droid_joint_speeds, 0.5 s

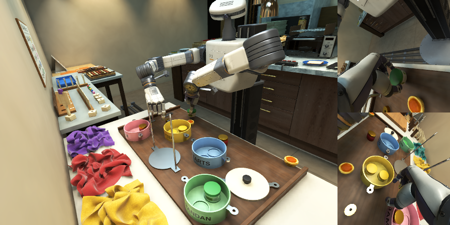R joints 86 9 -83 75 101 -62 -27, 544 128 108, 0 0 -100, 0 100 0, 29, tips 15 16 124, 15 77 125, 7 43 74, -10 40 66, -21 39 59. L joints -63 135 51 128 132 -37 -84, 347 80 62, 19 -16 -97, 64 77 0, 29, tips 15 -16 124, 15 -77 125, 6 -43 70, -10 -40 62, -21 -39 56. Torso joints 592. Base. Camera 768 867 488, -31 -85 -43, -92 38 -10

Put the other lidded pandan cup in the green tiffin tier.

[0.00, 0.00, 0.00, 0.00, 0.00, 0.00, 0.00, 0.69, 0.000, 0.000, 0.000, 0.000, 0.000, 0.000, 0.000, 0.000, 0.000, 0.000, 0.000, 0.000, 0.000, 0.000, 0.000, 0.27, -0.41, 0.04, -0.11, 0.15, -0.44, -0.01, 0.85, 0.000, 0.001, 0.002, 0.000, 0.000, 0.000, 0.000, -0.002, -0.004, 0.000, -0.002, -0.002, 0.000, -0.001, -0.002, 0.000, 0.000, 0.000, 0.000]
